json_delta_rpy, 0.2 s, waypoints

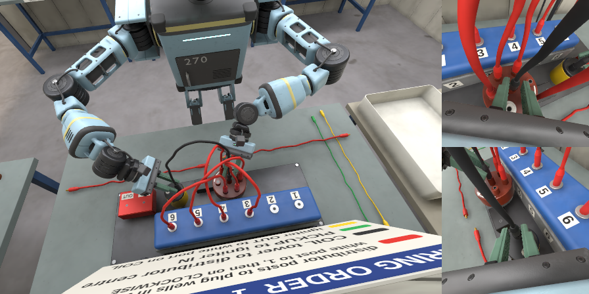R 591 -189 124, 20 71 -67, 96 -27 0, 22. L 585 -1 131, 64 -37 -67, -50 -86 -1, 22. Base. Camera 876 -50 765, -54 5 -84, 16 99 -4

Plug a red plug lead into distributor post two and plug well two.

{"right": {"position": {"x": -7.7, "y": -19.0, "z": 6.0}, "rotation": {"roll": -0.1, "pitch": 0.1, "yaw": 0.2}}, "left": {"position": {"x": -20.1, "y": 16.1, "z": 6.4}, "rotation": {"roll": -0.3, "pitch": -0.1, "yaw": -0.2}}, "base": {"forward": -0.4, "left": 0.2, "turn_left": 0.0}}
